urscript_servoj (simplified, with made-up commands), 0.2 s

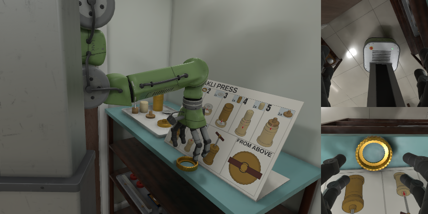R joints 65 -37 22 115 143 118 43, 183 -387 67, 8 -4 -100, 84 54 4, 83, tips 19 -49 147, 18 49 147, -18 49 147, -18 -49 147. L joints -15 -27 96 48 108 161 -146, 449 96 287, 0 0 -100, 0 -100 0, 126, tips 18 74 147, 18 -74 147, -18 -74 147, -18 74 147. Torso joints 840. Base. Camera -480 -241 411, 95 -6 -29, -5 -100 5
right: servoj([1.1402, -0.6468, 0.3787, 2.0126, 2.5036, 2.0551, 0.7480])
right: rq_move(88)
right: set_thumb([0.019, -0.049, 0.147])
right: set_index([0.018, 0.049, 0.147])
right: set_middle([-0.018, 0.049, 0.147])
right: set_ring([-0.018, -0.049, 0.147])
left: servoj([-0.2689, -0.4691, 1.6797, 0.8383, 1.8880, 2.8164, -2.5554])
left: rq_move(0)
left: set_thumb([0.018, 0.074, 0.147])
left: set_index([0.018, -0.074, 0.147])
left: set_middle([-0.018, -0.074, 0.147])
left: set_ring([-0.018, 0.074, 0.147])
set_torso([0.840])
set_base([0.000, 0.000, 0.0000])

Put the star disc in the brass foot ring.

right: set_thumb([0.019, -0.050, 0.146])
right: set_index([0.018, 0.050, 0.147])
set_base([0.000, 0.001, -0.0074])
